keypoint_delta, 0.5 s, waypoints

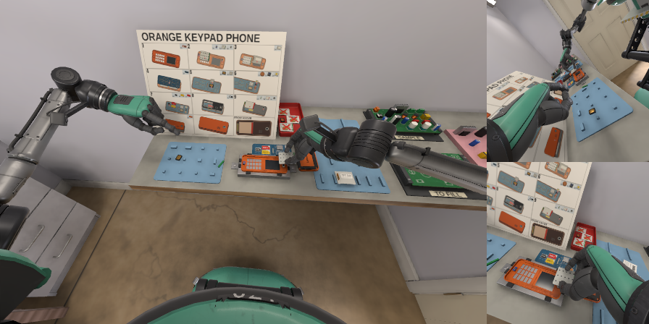R 123 385 310, -42 91 5, 11 0 99, 13, tips 15 27 124, 15 67 125, 7 43 70, -10 41 62, -21 39 56. L -242 358 370, 41 91 -2, -91 41 9, 0, tips 33 -78 95, 29 -110 122, 6 -40 64, -9 -38 59, -22 -38 55. Base. Head 5 46. Camera 431, -1 80 60, 100 1 0

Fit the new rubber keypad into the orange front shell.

R412505493500499502498499493t500502500i500498500m500500500r500500500l500500500 L500500500500501500500501500t500500500i500500500m500500500r500500500l500500500 B500500500
